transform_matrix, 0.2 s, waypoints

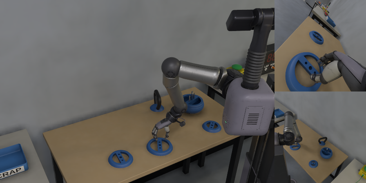R 367 -232 834, -1 12 -99, 100 6 0, 36, tips 12 15 105, 18 63 106, 3 63 105, -10 64 102. Base. Camera 503 1086 1899, 0 -86 -51, -100 0 1
matrix: -0.059 0.998 -0.006 0.367 0.991 0.059 0.119 -0.232 0.119 0.001 -0.993 0.834; gripper: 0.036; thumb: 0.012 0.015 0.105; index: 0.018 0.063 0.106; middle: 0.003 0.063 0.105; ring: -0.010 0.064 0.102
base: 0.000 0.000 0.000

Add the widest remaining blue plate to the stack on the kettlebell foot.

matrix: 0.001 1.000 0.002 0.372 0.993 -0.001 0.120 -0.222 0.120 0.002 -0.993 0.816; thumb: 0.012 0.014 0.105; index: 0.017 0.064 0.106; ring: -0.010 0.063 0.102
